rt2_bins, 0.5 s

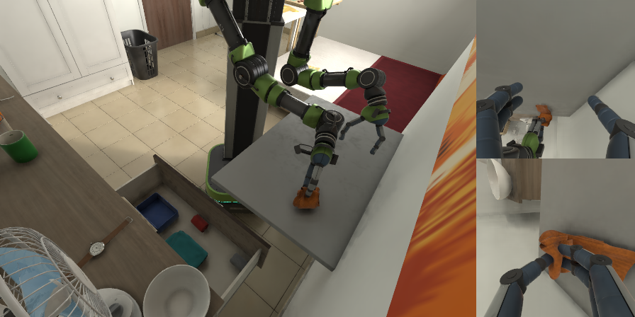R 664 144 913, 64 -26 -72, -67 28 -69, 3, tips 0 -9 145, 12 11 146, -12 11 146. L 442 378 921, 47 -36 -81, 63 78 2, 100, tips 0 59 145, 12 -58 146, -12 -58 147. Base. Camera 1072 -115 1487, -68 6 -73, 1 100 7

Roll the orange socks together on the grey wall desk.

0 114 135 124 114 99 121 255 128 127 129 128 129 128 128 130 129 128 128 128 128 128 128 52 128 128 128 128 128 128 128 128 128 128 128 128
